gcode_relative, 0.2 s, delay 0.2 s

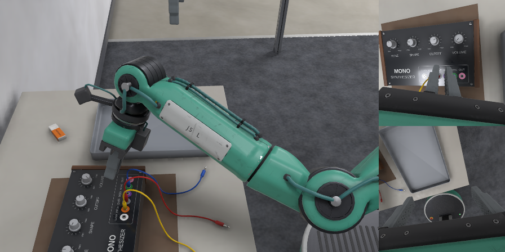R 711 -90 303, 0 0 -100, 0 -100 0, 110. L 804 273 123, 31 17 -93, -15 -96 -23, 11. Camera 602 846 732, 7 -76 -64, -100 -9 0

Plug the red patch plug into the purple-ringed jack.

T1 G91 G1 X0.0 Y0.4 Z0.0
T2 G91 G1 X-2.4 Y6.1 Z-3.0 A-4.3 B-3.4 C4.1 S11.4
